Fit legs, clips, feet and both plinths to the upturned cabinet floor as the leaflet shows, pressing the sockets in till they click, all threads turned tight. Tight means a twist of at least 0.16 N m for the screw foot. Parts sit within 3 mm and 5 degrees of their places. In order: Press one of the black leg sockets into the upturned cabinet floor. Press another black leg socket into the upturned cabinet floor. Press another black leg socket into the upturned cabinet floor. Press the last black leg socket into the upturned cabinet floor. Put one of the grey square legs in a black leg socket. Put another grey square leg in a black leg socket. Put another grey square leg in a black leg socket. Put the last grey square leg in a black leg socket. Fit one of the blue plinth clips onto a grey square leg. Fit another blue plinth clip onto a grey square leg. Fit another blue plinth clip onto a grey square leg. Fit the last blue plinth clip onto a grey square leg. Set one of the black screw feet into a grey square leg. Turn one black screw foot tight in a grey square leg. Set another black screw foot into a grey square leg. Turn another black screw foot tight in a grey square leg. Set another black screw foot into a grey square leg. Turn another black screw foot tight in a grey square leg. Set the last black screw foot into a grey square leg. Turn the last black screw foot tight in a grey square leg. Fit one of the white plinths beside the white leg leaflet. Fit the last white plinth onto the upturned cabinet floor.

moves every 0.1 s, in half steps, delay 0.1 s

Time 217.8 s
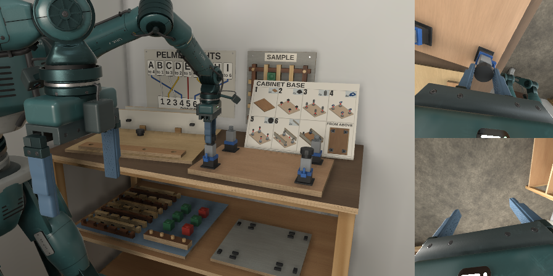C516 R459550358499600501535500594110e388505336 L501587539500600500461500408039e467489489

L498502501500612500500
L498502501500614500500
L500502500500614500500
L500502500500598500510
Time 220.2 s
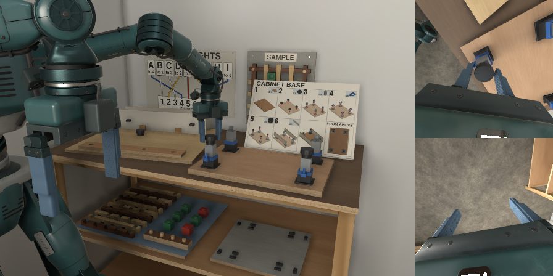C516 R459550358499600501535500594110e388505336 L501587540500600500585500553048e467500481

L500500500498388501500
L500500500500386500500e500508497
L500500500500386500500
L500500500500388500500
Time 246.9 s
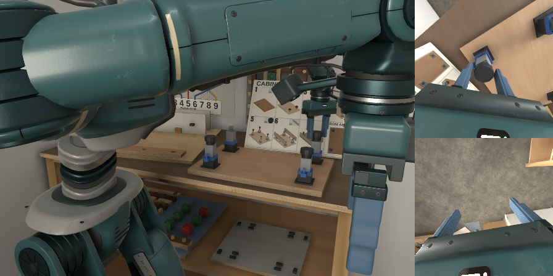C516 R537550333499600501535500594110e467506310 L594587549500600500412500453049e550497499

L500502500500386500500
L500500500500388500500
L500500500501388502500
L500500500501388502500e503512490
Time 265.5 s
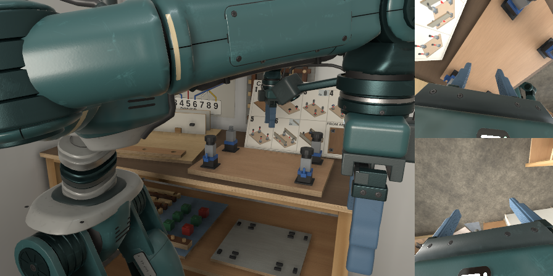C516 R537550333499600501535500594110e467506310 L553580561500600500509500400056e547485497

L473506507500488500500
hold
hold
hold
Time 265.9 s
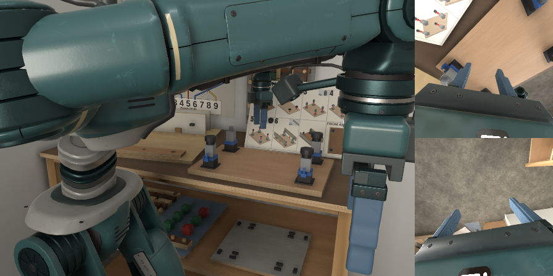C516 R537550333499600501535500594110e467506310 L546581563500600500521500402056e546485500

B498501500
B491503500
B480505500
B469508499
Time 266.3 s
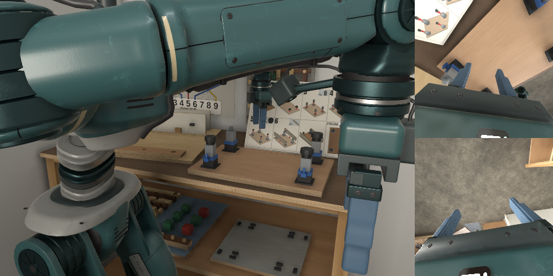C516 R536551334499600501535500594110e465506311 L545581564500600500521500402056e545485500

B460511499
B452513499
B445515499
B439516499
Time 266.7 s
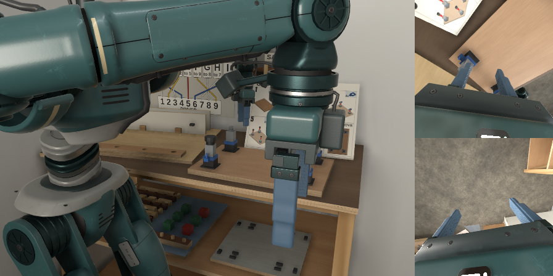C516 R520551345499600501536500593110e452506321 L530581575500600500520500402056e532485510

B436517499
B435517499
B435518498
B436517498
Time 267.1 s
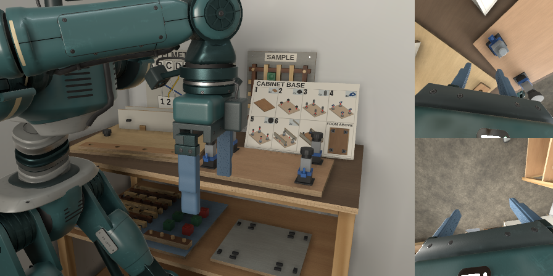C516 R497550362499600501536500593110e429506337 L507581591500600500520500402056e509485526

B439516499
B444515499
B451514499
B459512499
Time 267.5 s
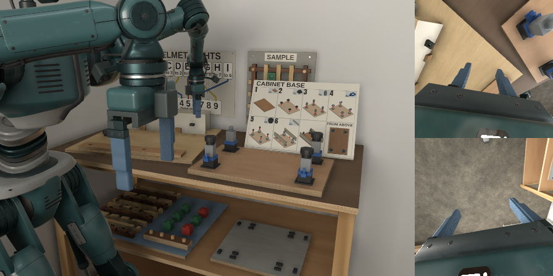C516 R475550377500600500536500593110e406506353 L486581606500600500519500402056e488485542

B468509500
B477506500
B488503500
hold
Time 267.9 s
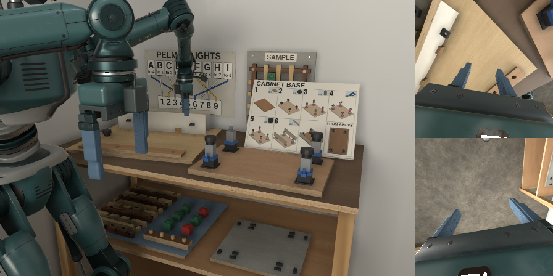C516 R464550385500600500536500593110e394506363 L475581614500600500519500402056e476485551

hold
L479504505500496500500 B500500500
L451510514500490500500
L421514524500472500500
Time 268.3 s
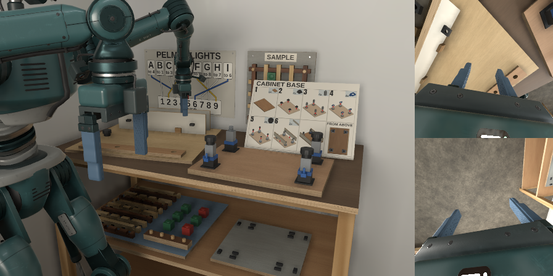C516 R464551384499600501536500593110e393506363 L472581615500600500521500402056e475485552

L406518527500454500500
L395520530500440500500
L389522532500436500500
L388522533500436500500
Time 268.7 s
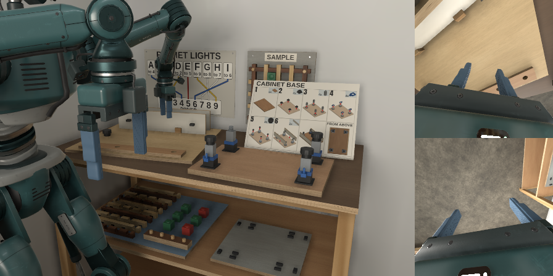C516 R464551385499600501536500593110e393506363 L452585621500600500554500416056e473486562

L389522532501436502500
L389520532501436502500
L389520532501436502500
L389522532500434500500
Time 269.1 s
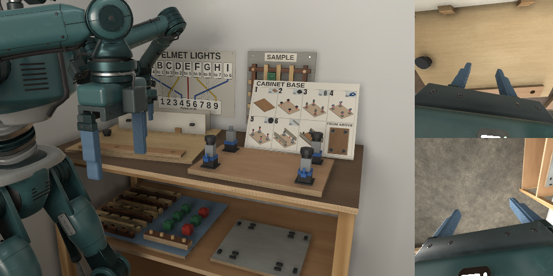C516 R464551385499600501536500593110e393506363 L428590628500600500587500450056e467491578

L391522534500436500500
L389522532501436502500
L391520531501438502500
L395518530501444502500
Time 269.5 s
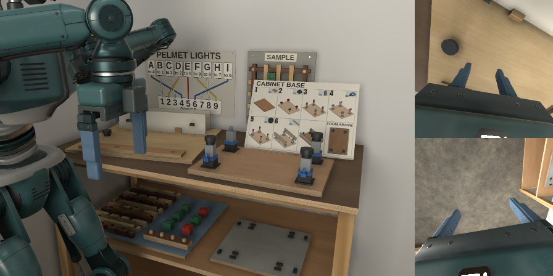C516 R464550385499600501536500593110e393506363 L404595635500600500600500497056e457499595

L404518528501454502500
L431514521500474500500
L455508513500490500500
L478502507
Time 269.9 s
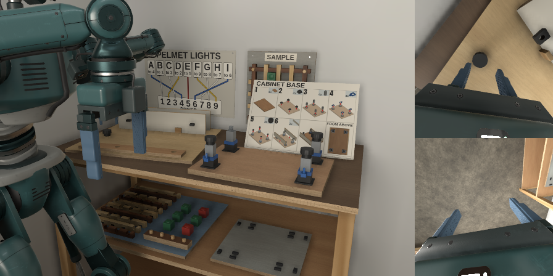C516 R464550385499600501536500593110e393506363 L387598640500600499597500524056e445508606

hold
hold
hold
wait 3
L498526501
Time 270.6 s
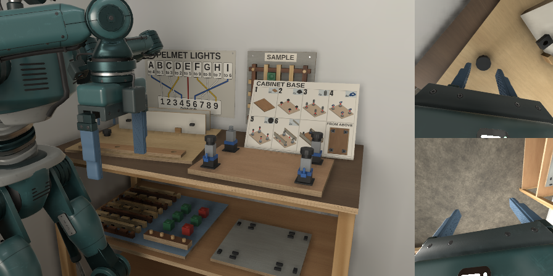C516 R464550385499600501536500593110e393506363 L385598641500600500597500524056e443509607

L497548502
L496554501
L498542501502500499500
L500524500
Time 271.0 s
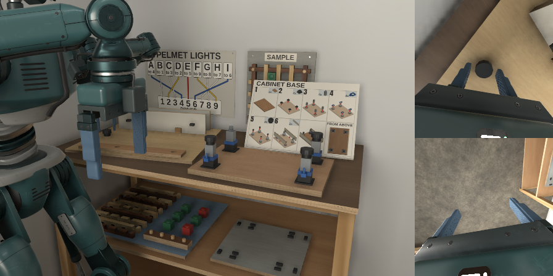C516 R464550385499600501536500593110e393506363 L384607641500600500597500524056e440511609

hold
hold
L500498500500500500474
hold
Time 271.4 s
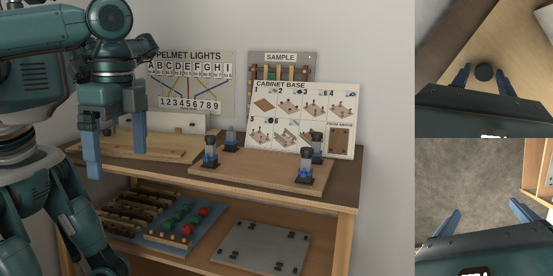C516 R464550385499600501536500593110e393506363 L384609641500600500597500524055e438512610

L500500500
hold
hold
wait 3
L515484494500498500500
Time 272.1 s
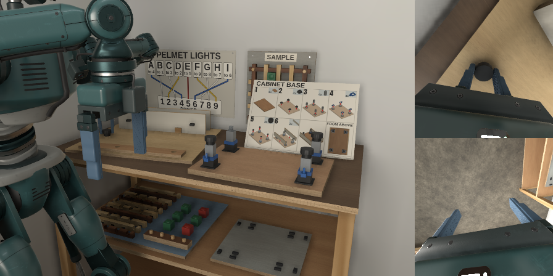C516 R464550385499600501536500593110e393506363 L384609641500600500597500524039e438512610

L535468487500496500500
L567462476500486500500
L594466463500476500500
L610472456500466500500
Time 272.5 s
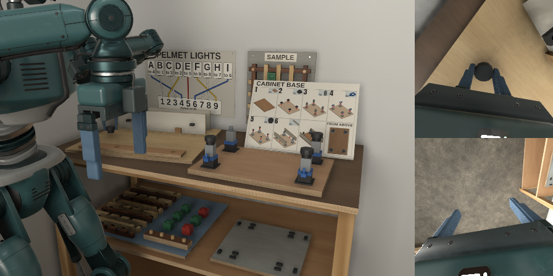C516 R464550385499600500536500593110e393506363 L392604638500600501596500529039e445507606

L616474455498458501500
L617476453498456501500
L617478453499456498500
L616478455499456498500
